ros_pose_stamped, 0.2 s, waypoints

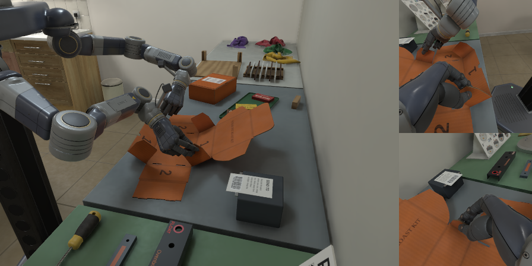R 596 -103 74, 74 17 -65, 15 -99 -9, 0, tips 17 39 124, 24 51 126, 7 51 124, -10 43 56, -22 42 51. L 446 131 77, -50 -15 -85, -13 99 -10, 0, tips 15 -39 123, 24 -50 125, 6 -52 126, -10 -43 56, -22 -41 51. Base. Camera 665 -838 539, -6 87 -48, 100 6 -1
right_pose: {position: {x: 0.5958, y: -0.1027, z: 0.0743}, orientation: {x: -0.908, y: -0.048, z: -0.410, w: 0.071}}
right_gripper: {position: 0.0000}
right_thumb: {thumb_x: 0.0166, thumb_y: 0.0389, thumb_z: 0.1238}
right_index: {index_x: 0.0244, index_y: 0.0515, index_z: 0.1260}
right_middle: {middle_x: 0.0068, middle_y: 0.0506, middle_z: 0.1237}
right_ring: {ring_x: -0.0102, ring_y: 0.0429, ring_z: 0.0556}
right_little: {little_x: -0.0219, little_y: 0.0418, little_z: 0.0507}
left_pose: {position: {x: 0.4463, y: 0.1308, z: 0.0774}, orientation: {x: 0.050, y: -0.961, z: 0.064, w: 0.264}}
left_gripper: {position: 0.0000}
left_thumb: {thumb_x: 0.0147, thumb_y: -0.0394, thumb_z: 0.1232}
left_index: {index_x: 0.0241, index_y: -0.0498, index_z: 0.1248}
left_middle: {middle_x: 0.0064, middle_y: -0.0519, middle_z: 0.1259}
left_ring: {ring_x: -0.0100, ring_y: -0.0430, ring_z: 0.0558}
left_little: {little_x: -0.0217, little_y: -0.0414, little_z: 0.0508}
base: {forward: 0.0000, left: 0.0000, turn_left: 0.000}

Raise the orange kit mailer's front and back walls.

right_pose: {position: {x: 0.5846, y: -0.1024, z: 0.0706}, orientation: {x: -0.899, y: -0.070, z: -0.419, w: 0.109}}
right_thumb: {thumb_x: 0.0210, thumb_y: 0.0781, thumb_z: 0.1007}
right_index: {index_x: 0.0167, index_y: 0.0279, index_z: 0.1138}
right_middle: {middle_x: 0.0045, middle_y: 0.0364, middle_z: 0.1159}
right_ring: {ring_x: -0.0106, ring_y: 0.0424, ring_z: 0.0560}
right_little: {little_x: -0.0215, little_y: 0.0418, little_z: 0.0508}
left_pose: {position: {x: 0.4562, y: 0.1306, z: 0.0727}, orientation: {x: 0.059, y: -0.957, z: 0.080, w: 0.271}}
left_thumb: {thumb_x: 0.0208, thumb_y: -0.0765, thumb_z: 0.1013}
left_index: {index_x: 0.0181, index_y: -0.0320, index_z: 0.1151}
left_middle: {middle_x: 0.0043, middle_y: -0.0319, middle_z: 0.1124}
left_ring: {ring_x: -0.0101, ring_y: -0.0432, ring_z: 0.0556}
left_little: {little_x: -0.0213, little_y: -0.0414, little_z: 0.0507}
base: {forward: -0.0002, left: -0.0001, turn_left: 0.000}
